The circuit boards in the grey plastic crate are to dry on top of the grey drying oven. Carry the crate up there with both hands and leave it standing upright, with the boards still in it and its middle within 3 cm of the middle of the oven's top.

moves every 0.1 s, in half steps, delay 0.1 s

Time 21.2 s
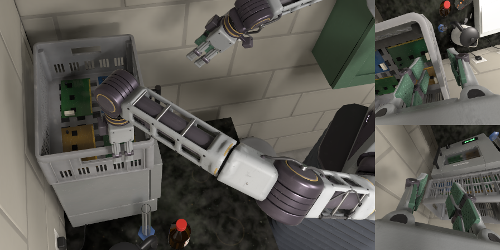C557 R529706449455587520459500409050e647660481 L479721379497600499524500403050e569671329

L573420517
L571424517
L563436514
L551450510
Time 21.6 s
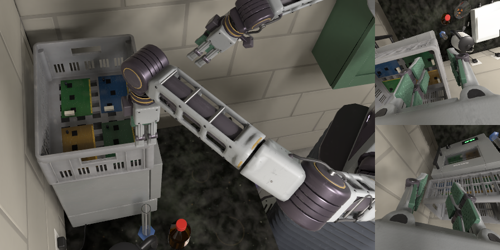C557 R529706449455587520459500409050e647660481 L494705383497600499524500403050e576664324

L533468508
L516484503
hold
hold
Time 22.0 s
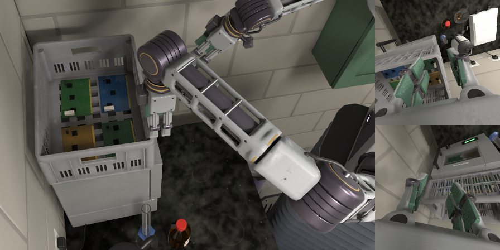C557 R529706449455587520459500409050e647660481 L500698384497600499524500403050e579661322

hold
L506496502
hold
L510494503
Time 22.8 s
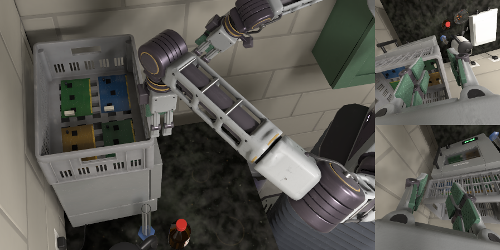C557 R529706449455587520459500409050e647660481 L501698384498600499524500403050e580661322

hold
hold
hold
hold
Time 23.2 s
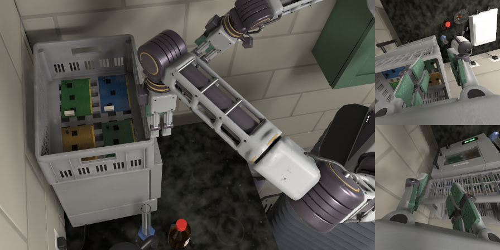C557 R529706449455587520459500409050e647660481 L501698384498600499524500403050e580661322

hold
hold
hold
hold
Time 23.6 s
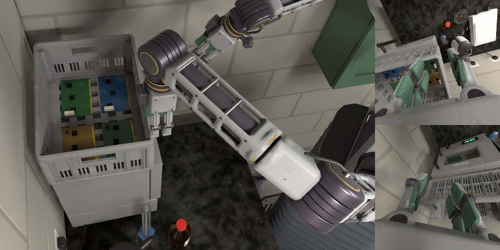C557 R529706449455587520459500409050e647660481 L501698384498600499524500403050e580661322

done
